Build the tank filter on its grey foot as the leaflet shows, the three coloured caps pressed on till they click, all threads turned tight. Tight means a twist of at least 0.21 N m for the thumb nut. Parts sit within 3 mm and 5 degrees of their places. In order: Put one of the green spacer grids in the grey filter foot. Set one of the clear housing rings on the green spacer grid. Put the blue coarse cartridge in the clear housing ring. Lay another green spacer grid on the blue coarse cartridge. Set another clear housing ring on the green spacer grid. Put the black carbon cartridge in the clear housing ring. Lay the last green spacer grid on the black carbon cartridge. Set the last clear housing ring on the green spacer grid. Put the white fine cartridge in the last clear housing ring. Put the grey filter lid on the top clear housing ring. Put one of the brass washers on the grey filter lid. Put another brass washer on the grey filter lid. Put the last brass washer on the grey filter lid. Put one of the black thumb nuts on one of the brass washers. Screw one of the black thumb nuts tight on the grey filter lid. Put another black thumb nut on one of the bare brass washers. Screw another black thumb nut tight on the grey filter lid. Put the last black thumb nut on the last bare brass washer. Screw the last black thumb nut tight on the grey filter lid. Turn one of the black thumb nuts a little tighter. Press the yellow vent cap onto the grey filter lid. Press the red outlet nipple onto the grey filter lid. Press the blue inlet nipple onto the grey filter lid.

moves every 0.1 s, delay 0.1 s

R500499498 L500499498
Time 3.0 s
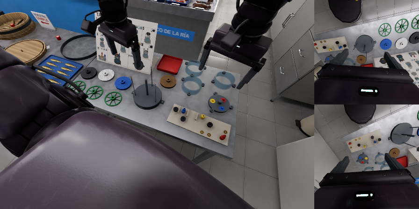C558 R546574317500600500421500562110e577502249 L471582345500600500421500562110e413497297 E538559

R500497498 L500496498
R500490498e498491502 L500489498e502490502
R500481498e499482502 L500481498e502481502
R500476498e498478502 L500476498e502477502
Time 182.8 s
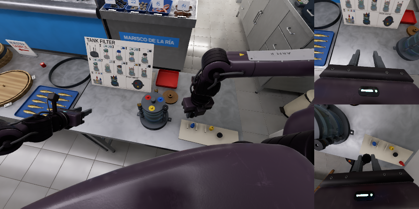C558 R538637318500600500597500525027e608547302 L416635323514570570598499481040e369553216 E483558

R480486517500464500500e478480518 Le501499503
R478487518500464500500e476480518
R477488519500463501500e476484516
R476490520500463501500
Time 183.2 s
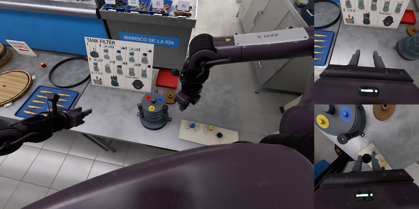C558 R529631326500600500569500573027e598539310 L416635323514571570598499481040e370552216 E483558

R476491521500464500500
R475491522501464500500
R474491522501463501500
R475492521500463501500e468489511
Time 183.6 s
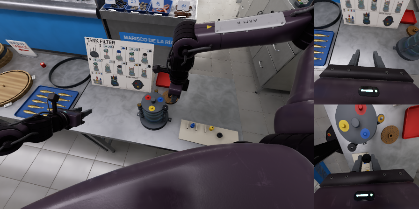C558 R518627336500600500520500598027e587535316 L416635323514571570598499481040e370552216 E483558

R475492521500464500500
R475491522501464500500
R475491521501464500500
R478492519500467500500
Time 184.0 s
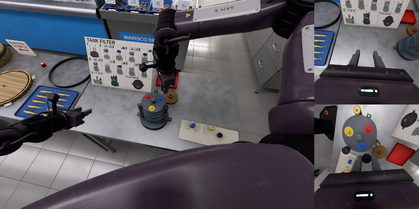C558 R506623345500600500465500594027e574530320 L416635323514570570598499481040e370552216 E483558

R482493516500472500500
R488495511500480501500
R493497506500488501500
R498499502500494500500
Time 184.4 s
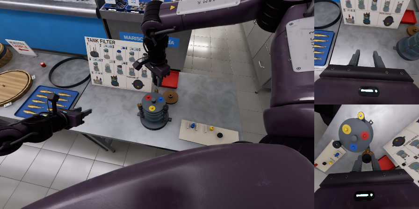C558 R499621352500600500433500574027e564527322 L416635323514570570598499481040e370552216 E483558

hold
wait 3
R502500499
R503500499
hold
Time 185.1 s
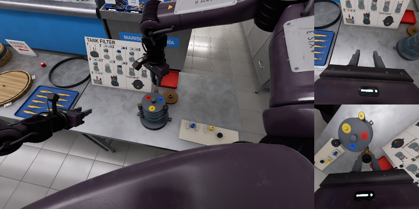C558 R498621352500600500431500572027e562527322 L416635323514570570598499481040e370552216 E483558

hold
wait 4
R502503499
R502509499
R502516499
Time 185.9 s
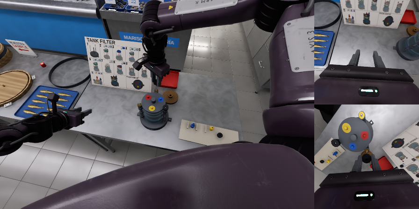C558 R499622352500600500431500572027e562527322 L416635323514570570598499481040e370552216 E483558

R501521500
R501519500
R501514500
R502510499
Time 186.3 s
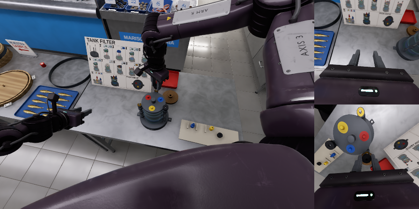C558 R499630353500600500431501572027e561531323 L416635323514570570598499481040e370552216 E483558

R502507498
R502505499
R501504499
R501503499
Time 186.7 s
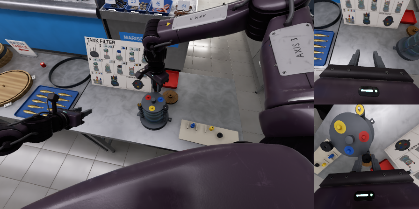C558 R499634353500600500431500572027e561533324 L416635323514570570598499481040e370552216 E483558

hold
hold
hold
hold
R502501499500524500500
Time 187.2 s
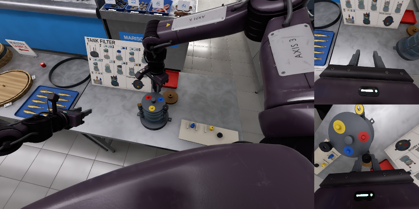C558 R499634353500600500431500572027e560533324 L416635323514570570598499481040e370552216 E483558

R502501498500549500500e502510502
R502501498500558500500
R502501498500558500500
R501501498501558500500e501508501
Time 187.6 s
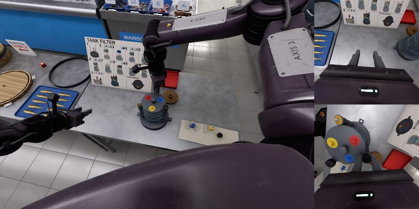C558 R499634353500600500482500598027e562537325 L416635323514570570598499481040e370552216 E483558

R501501499500559500500e497504501
R501501499500559500500e496503501
R501501499500559500500e497503501
R501501499500558500500e499500500
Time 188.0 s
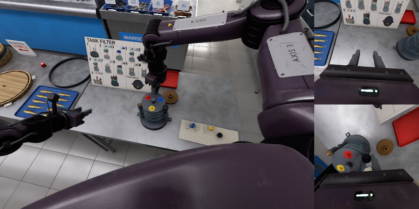C558 R499634353500600500564500577027e562539325 L416635323514570570598499481040e370552216 E483558

R501501499500558500500e498500500
R501501499500559500500e496503501
R501501499500559500500e497502501
R501501499500558500500e496502501
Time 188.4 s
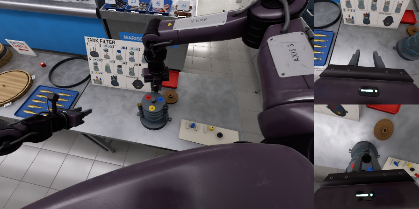C558 R499634353500600500600500499027e563539325 L416635323514570570598499481040e370552216 E483558

R502501499500558500500e496503501
R502501499500558500500e499501500
R502501499500559500500e498500500
R502501499500559500500e496503501
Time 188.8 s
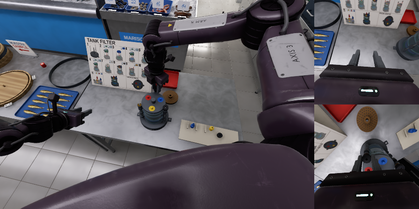C558 R498634353500600500563500422027e563539325 L416635323514570570598499481040e370552216 E483558

R502501499500558500500e497503501
R502501499500558500500e496503501
R502501499500558500500e498500500
R502501499500558500500e498500500
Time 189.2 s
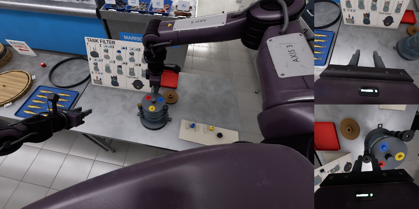C558 R498635353500600500480500402027e562539325 L416635323514570570598499481040e370552216 E483558

R502501499500559500500e496503501
R502501499500559500500
R502501499500555500510e502509501
R502501499500538500507
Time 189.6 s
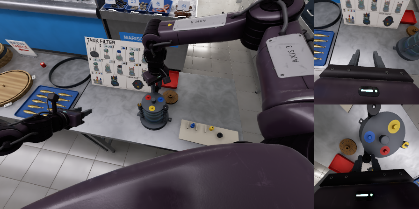C558 R499635353500600500411500454027e563541325 L416635323514570570598499481040e370552216 E483558

R502501499500520500500
R502501499500509500500
R501499499
hold
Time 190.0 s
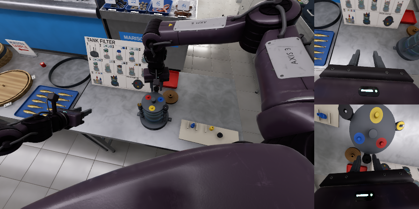C558 R499635353500600500400500491034e563542325 L416635323514570570598499481040e370552216 E483558

hold
hold
hold
R502499499500475501500
R502499499500450501500e496489499
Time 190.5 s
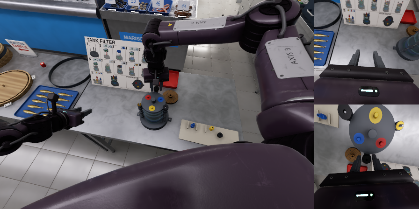C558 R499634352500600500401500486034e563542325 L416635323514570570598499481040e370552216 E483558

R501499499500442500500
R501499499500441500500
R501500499500441500500
R501500499500441500500e491487499
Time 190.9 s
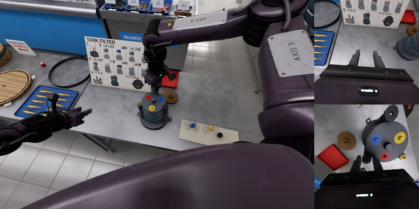C558 R499634353500600500448500415034e562537325 L416634323514570570598499481040e370552216 E483558

R501499499500441500500
R502499499500441500500
R502500499500441500500
R501499499500441500500
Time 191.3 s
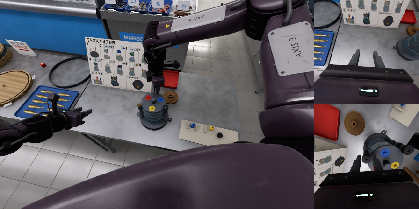C558 R499635352500600500534499406034e560532324 L416635323514571570598499481040e370552216 E483558

R501499499500441501500e496496499
R502499499500441501500e499501500
R502499499500442500500e500504501
R501499500501442500500
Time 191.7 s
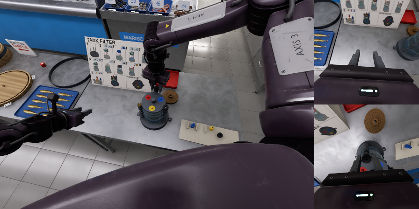C558 R499634352500600500595500469034e559529323 L416635323514570570598499481040e370552216 E483558

R501500500500441500500e498499500
R501499499500441500500e499503501
R502500498500441500500e499502501
R501499499500441501500e499503501
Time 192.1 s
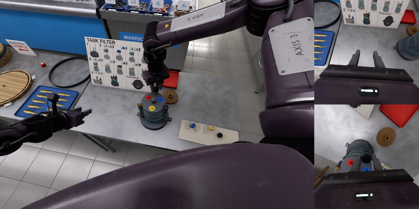C558 R499635352500600500584500554034e558530323 L416635323514570570598499481040e370552216 E483558

R501499500500441501500e498500500
R502499499500441500500e496499500
R502499499500441500500e496502501
R501500499500444500484
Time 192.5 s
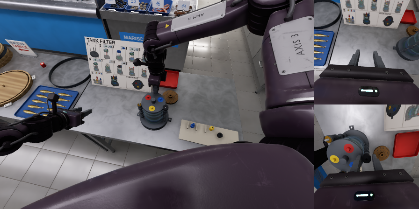C558 R499634352500600500510500600034e558529323 L416635323514570570598499481040e370552216 E483558

R501500499500461500500e498503501
hold
R502500499500517500500e504513503
R502499500500545500500
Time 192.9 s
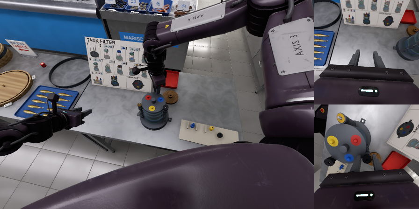C558 R499635352500600500468500595032e559530323 L416635323514570570598499481040e370552216 E483558

R502500499500557500500
R502500499500559500500e502510502
R502500499500559500500
R502500498500559500500
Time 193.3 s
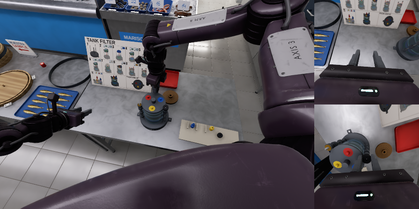C558 R498634353500600500550500587026e561536324 L416635323514570570598499481040e370552216 E483558

R502500498500559500500e501513502
R502500498500559500500e499505501
R502500498500559500500e497498500
R502500498500559500500
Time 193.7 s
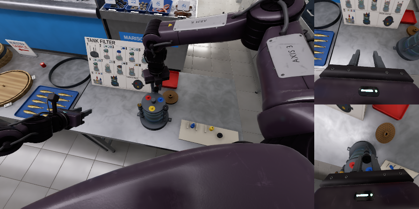C558 R499635352500600500599500515026e563540325 L416635323514570570598499481040e370552216 E483558

R502500498500559500500e498499500
R501500498500559500500
R501500498500559500500e495501501
R501500498500558500500e497498500
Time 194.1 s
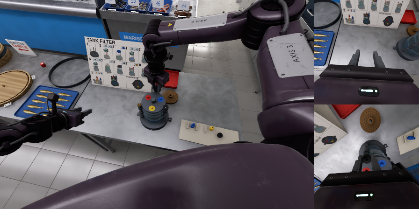C558 R499634353500600500573500431026e563539325 L416635323514570570598499481040e370552216 E483558

R501500498500558500500e497498500
R501500498500559500500e497503501
R501500499500559500500e497502501
R501500499500559501500e499500500
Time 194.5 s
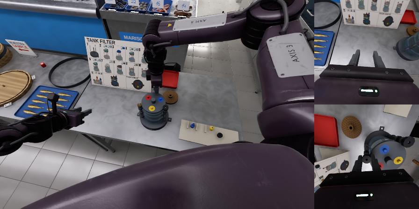C558 R499635352500600500492500400026e563539325 L416635323514570570598499481040e370552216 E483558

R501500499500559500500e498499500
R501500499500559500500e497504501
R501500499500559500500e497503501
R501500499500556500510
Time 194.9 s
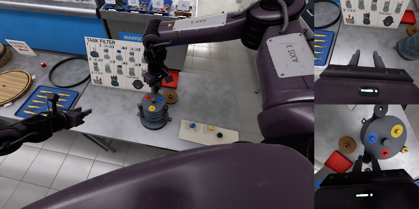C558 R499635352500600500417500444026e563539325 L416635323514570570598499481040e370552216 E483558

R501500499500539500508
R501500499500520500500e499501500
R501500499500508500500
hold
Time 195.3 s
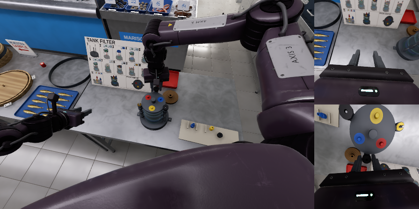C558 R499634352500600500400500490035e563540325 L416634323514570570598499481040e370552216 E483558

hold
hold
hold
R502499499
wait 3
R501499500500475500500
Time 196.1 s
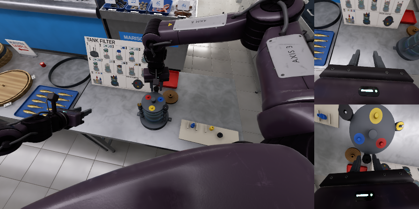C558 R499634352500600500400500491034e563540325 L416634323514570570598499481040e370552216 E483558

R501499500500450500500
R501499499500442501500e494488499
R501500498500442500500
R501499499501441500500
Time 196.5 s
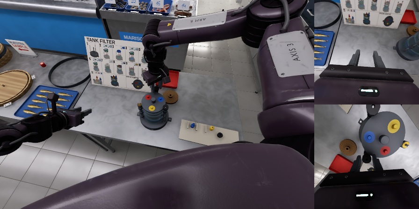C558 R499634352500600500422500437034e562537325 L416635323514570570598499481040e370552216 E483558

R501499499500441500500e492487498
R502500499500441500500
R502500499500441500500
R501499499500441500500e495495499
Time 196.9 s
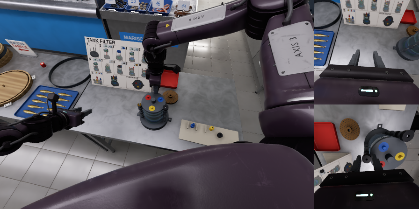C558 R499635352500600500501500400034e559531324 L416635323514570570598499481040e370552216 E483558

R501499499500441500500e497499500
R502499499500442500500e498499500
R502499500500442500500e498502501
R501499500500441500500e498503501
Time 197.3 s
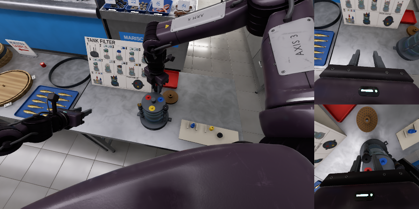C558 R499635352500600500579500439034e558529323 L416635323514570570598499481040e370552216 E483558

R501500499500441500500
R501500499500441500500e498500500
R501499499500441501500e500503501
R502500499500441500500e499503501
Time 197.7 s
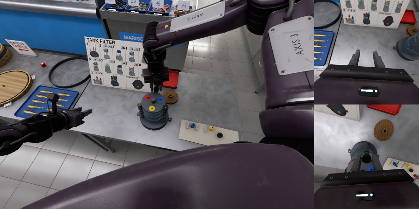C558 R498634353500600500597500523034e558529323 L416635323514570570598499481040e370552216 E483558

R502499499500441500500e498502501
R501499499500441500500
R501499499500442500500e498500500
R501499499500441500500e499505501
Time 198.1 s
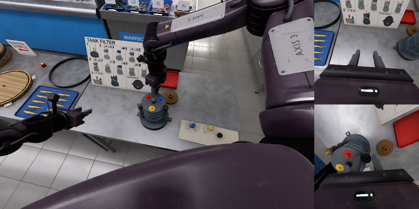C558 R499635352500600500542500591034e558529323 L416635323514570570598499481040e370552216 E483558

R502500499499444500484e499503501
R502499499500461500500
R502500499500484500500
R501500499500517500500
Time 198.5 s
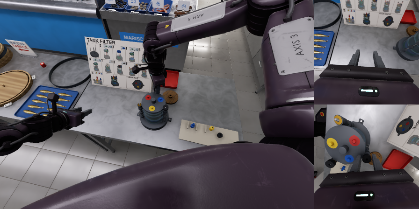C558 R499635352500600500467500594034e558529323 L416635323514570570598499481040e370552216 E483558

R501500499500545500500
R501500499500557501500
R501500499500560501500
R501500499500560500500
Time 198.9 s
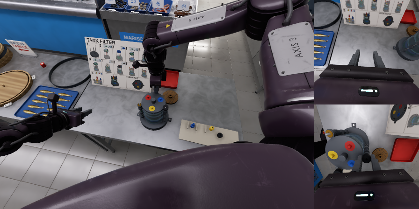C558 R499635352500600500518500598026e560533324 L416635323514570570598499481040e370552216 E483558

R501500499500559500500
R501500499500559500500e500512502
R501500499500559500500e497504501
R501500499500559500500e499501500
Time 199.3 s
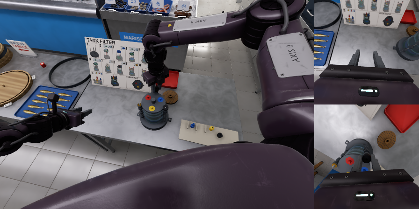C558 R499635352500600500588500547026e562539325 L416635323514570570598499481040e370552216 E483558

R501500499500559500500e498499500
R502500499500559500500
R502500499500559500500e496502501
R502500499500559500500e498499500
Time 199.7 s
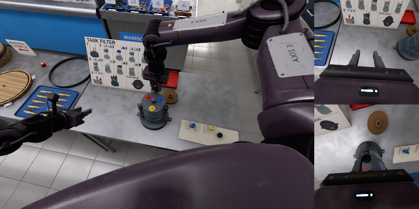C558 R499635353500600500591500460026e563540325 L416635323514570570598499481040e370552216 E483558

R502500499500559500500e497498500
R502500499500559500500
R502500499500558500500e496502501
R502500499500559500500e497498500
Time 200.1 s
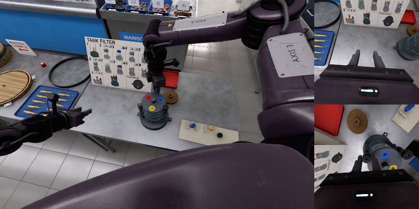C558 R499635353500600500525500403026e563540325 L416635323514570570598499481040e370552216 E483558

R502500499500559500500e496497500
R502500499500559500500
R502500499500559500500e496503501
R502500498500559500500e496503501
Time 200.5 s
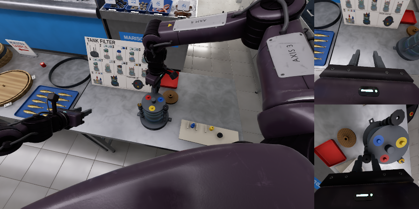C558 R499635353500600500441500420026e563540325 L416635323514570570598499481040e370552216 E483558

R502500498500555500510
R502500498500539500507
R502500498500520500500
R501500498500508500500
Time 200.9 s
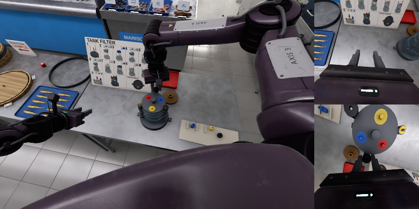C558 R499635352500600500401500484029e564542325 L416635323514571570598499481040e370552216 E483558

R501499499
hold
hold
hold
R501499499
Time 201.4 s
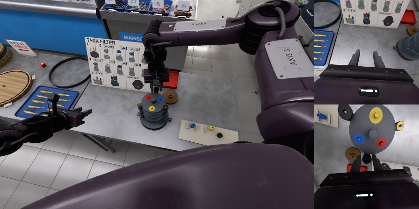C558 R499635352500600500400500491033e564543325 L416635323514570570598499481040e370552216 E483558

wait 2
R501499499500475500500e494493500
R501499499500450500500
R501499499500442500500e494487499
R502500499500441500500
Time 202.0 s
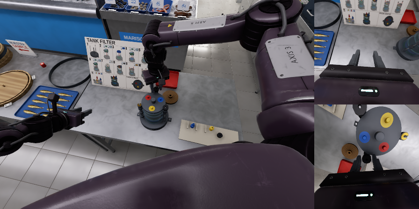C558 R499635352500600500411500455033e563540325 L416635323514570570598499481040e370552216 E483558

R502499500500441500500e494486498
R501499499500441500500
R501499499500441500500
R501500499500441500500e491487498
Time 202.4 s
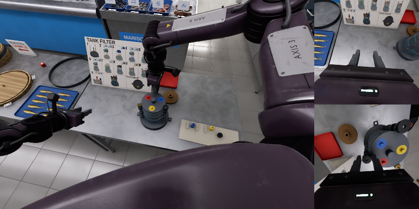C558 R499635352500600500479500402033e560534324 L416635323514570570598499481040e370552216 E483558

R501500499500441500500
R501499499500441500500e495495499
R502499499500441501500e500501500
R502499500500442501500e498503501
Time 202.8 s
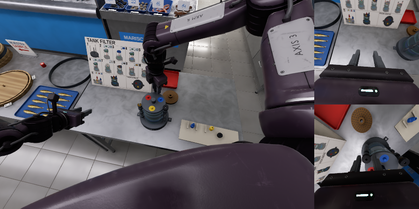C558 R499635352501600500564500423033e558530323 L416635323514570570598499481040e370552216 E483558

R502499500500442500500e498502501
R501500499500441500500e497502501
R501500499500441500500e496500500
R501499499500441500500e498501500
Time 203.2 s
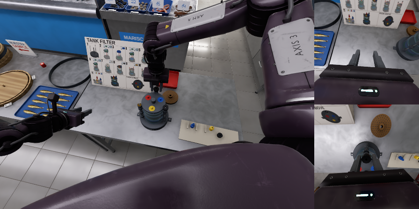C558 R499635352500600500600500501033e558530323 L416635323514570570598499481040e370552216 E483558

R501498499500441500500e498503501
R502499499500441500500
R502500499500441501500e498502501
R501500499500441501500e500504501
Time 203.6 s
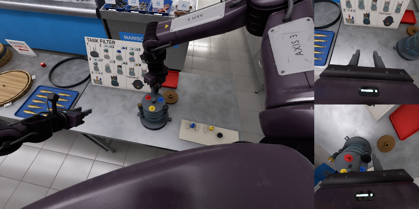C558 R499635353501600500561500579033e558529323 L416635323514570570598499481040e370552216 E483558

R502500499500441500500e497503501
R501499499500444500484
R501499499500462500500e497499500
R501499499500484500500
